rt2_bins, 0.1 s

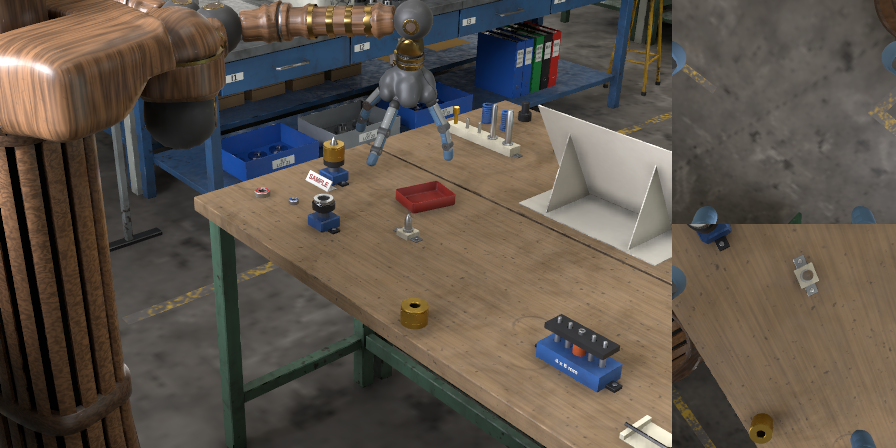R 687 -318 295, 9 10 -99, 8 -99 -10, 195, tips 0 -110 179, 146 0 157, 0 109 179, -146 0 157. L 446 578 291, 15 -1 -99, -39 -92 -5, 195, tips 0 110 179, 110 0 179, 0 -110 179, -110 0 179. Base. Camera -986 -1338 1094, 72 52 -46, 58 -81 0

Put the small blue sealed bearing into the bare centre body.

0 129 136 127 128 128 128 0 128 130 128 128 128 128 128 127 128 128 128 128 128 128 128 128 128 128 0 128 128 128 128 128 128 128 128 128 128 128 128 128 128 128
